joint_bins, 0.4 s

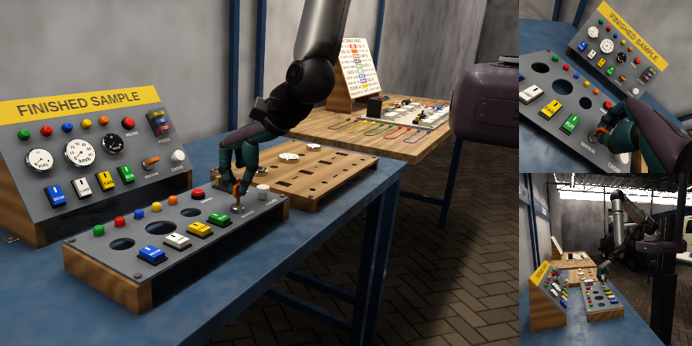R joints -4 55 17 120 29 -38 -23, 479 133 64, 3 1 -100, 100 5 3, 2, tips 14 39 124, 23 57 125, 6 56 125, -10 43 56, -22 42 50. Torso joints 867. Base. Camera 58 682 335, 53 -78 -33, -82 -57 4

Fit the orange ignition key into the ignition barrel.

128 132 128 126 127 126 129 0 128 128 128 128 128 128 128 128 128 128 128 128 128 128 128 128 128 128 128
